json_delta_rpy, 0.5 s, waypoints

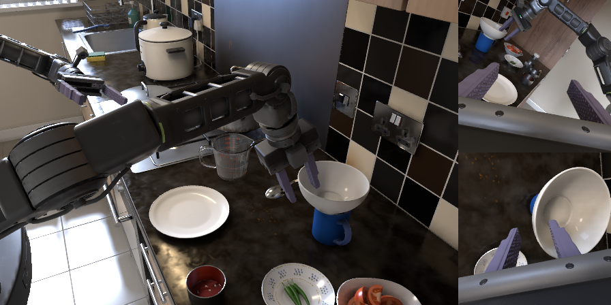R 731 -250 1072, 37 -3 -93, 93 -7 37, 47. L 419 188 1158, 31 -95 -7, -88 -32 36, 110. Camera 322 -745 1545, 37 77 -53, 90 -44 0

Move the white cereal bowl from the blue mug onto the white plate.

{"right": {"position": {"x": 12.3, "y": -0.9, "z": -28.7}, "rotation": {"roll": -0.1, "pitch": 0.2, "yaw": 0.0}, "grip": 0.06}, "left": {"position": {"x": -0.4, "y": 0.0, "z": 0.0}, "rotation": {"roll": 0.0, "pitch": -0.1, "yaw": 0.0}}}
